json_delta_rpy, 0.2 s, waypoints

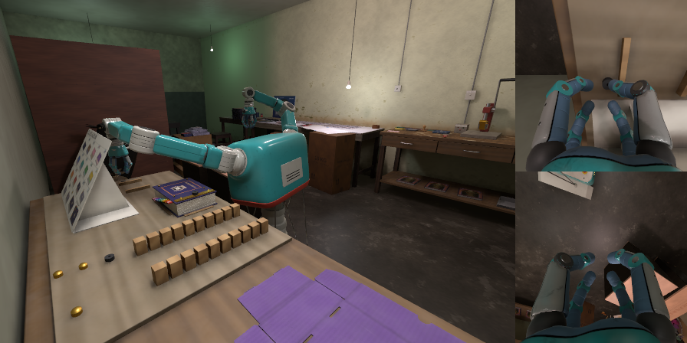R 389 -293 204, -1 0 -100, 89 -46 -1, 28, tips 0 -21 123, 21 0 123, 0 21 124, -21 0 123. L 527 498 69, 0 -1 -100, -84 -55 1, 33, tips 0 23 123, 23 0 123, 0 -23 123, -23 0 124. Base. Camera -662 991 410, 58 -76 -30, -80 -61 -1

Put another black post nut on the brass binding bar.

{"right": {"thumb": {"thumb_x": 0.0, "thumb_y": 0.0, "thumb_z": 0.2}, "index": {"index_x": -0.3, "index_y": 0.0, "index_z": -0.1}, "middle": {"middle_x": 0.0, "middle_y": -0.6, "middle_z": 0.0}, "ring": {"ring_x": -0.3, "ring_y": 0.0, "ring_z": 0.1}}, "left": {"position": {"x": -4.7, "y": 4.4, "z": -8.5}, "rotation": {"roll": 0.0, "pitch": 0.0, "yaw": 0.4}, "thumb": {"thumb_x": 0.0, "thumb_y": 0.1, "thumb_z": 0.0}, "index": {"index_x": -0.2, "index_y": 0.0, "index_z": 0.0}, "middle": {"middle_x": 0.0, "middle_y": -0.1, "middle_z": 0.0}, "ring": {"ring_x": -0.1, "ring_y": 0.0, "ring_z": 0.0}}}
